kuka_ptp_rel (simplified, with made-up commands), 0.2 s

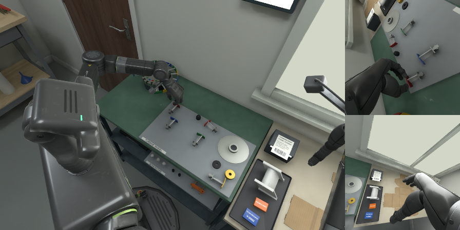R joints 120 45 -71 78 -98 103 -148, 502 -286 541, 0 0 -100, 100 0 0, 96, tips 15 -12 123, 21 106 124, 4 106 125, -13 107 122, -28 104 102. L joints 72 69 -82 102 82 -58 -31, 455 346 99, 5 33 -94, -50 82 27, 16, tips 15 -31 124, 24 -62 125, 7 -62 125, -10 -40 66, -21 -39 59. Torso joints 340. Base. Camera 101 -289 943, 29 52 -80, 87 -50 -1

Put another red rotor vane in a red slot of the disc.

L: PTP_REL {A1 -2.42, A2 -1.28, A3 -0.35, A4 -2.44, A5 2.67, A6 2.41, A7 -8.78}
L: GRIP(16.1)
